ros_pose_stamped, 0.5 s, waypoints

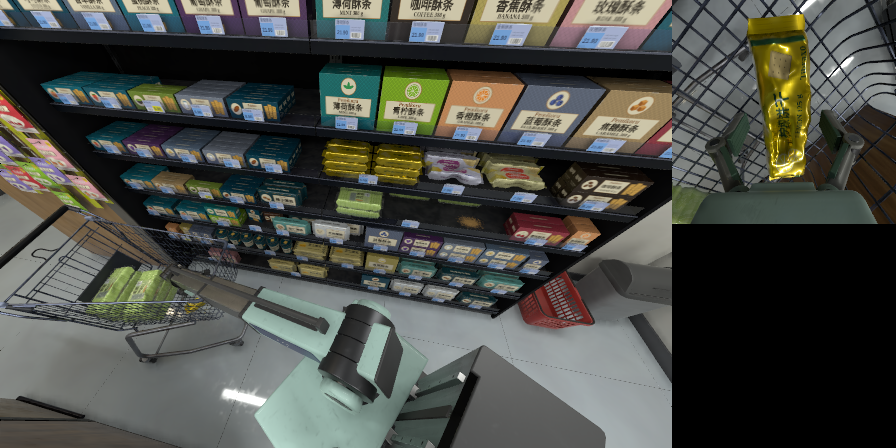R 836 199 541, -20 -14 -97, -98 6 19, 88. Base. Camera 8 112 1651, 45 -49 -75, -74 -67 0
pose: {position: {x: 0.8363, y: 0.1993, z: 0.5410}, orientation: {x: 0.684, y: -0.719, z: -0.017, w: 0.121}}
gripper: {position: 0.0876}
base: {forward: 0.0000, left: 0.0000, turn_left: 0.000}

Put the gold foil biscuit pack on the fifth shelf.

pose: {position: {x: 0.8362, y: 0.1995, z: 0.5410}, orientation: {x: 0.682, y: -0.721, z: -0.017, w: 0.121}}
gripper: {position: 0.0474}
base: {forward: 0.0000, left: 0.0001, turn_left: 0.000}
